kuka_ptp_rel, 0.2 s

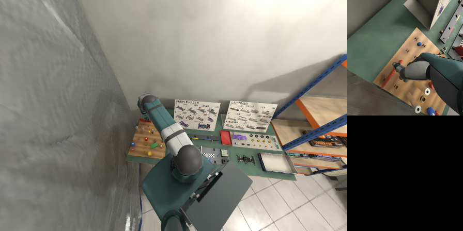R joints 9 85 55 40 132, 685 -84 106, 46 38 -80, -63 -50 -60, 0, tips 57 58 109, 20 45 120, 4 48 120. Torso joints 910. Base. Camera -4 126 1053, 45 -38 -81, -65 -76 0

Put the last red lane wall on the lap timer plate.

PTP_REL {A1 -0.37, A2 3.46, A3 -4.82, A4 1.27, A5 1.38}
